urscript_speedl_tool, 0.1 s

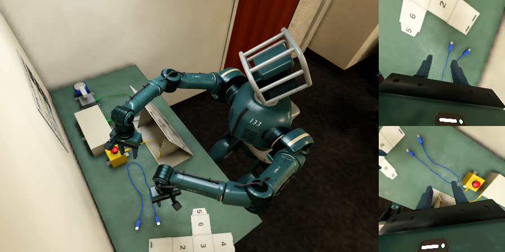R -199 802 475, -2 99 -13, -96 1 28, 46. L -39 897 315, 2 100 -6, -94 -1 -34, 46. Base. Camera 1089, 5 79 62, 100 -6 0

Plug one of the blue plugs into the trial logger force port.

speedl(in_tool([0.000, 0.000, 0.000, 0.00, 0.00, 0.00]), a=5) # right
rq_move(149) # right
speedl(in_tool([0.000, 0.000, 0.000, 0.00, 0.00, 0.00]), a=5) # left
rq_move(149) # left
set_base([-0.005, 0.024, 0.00])
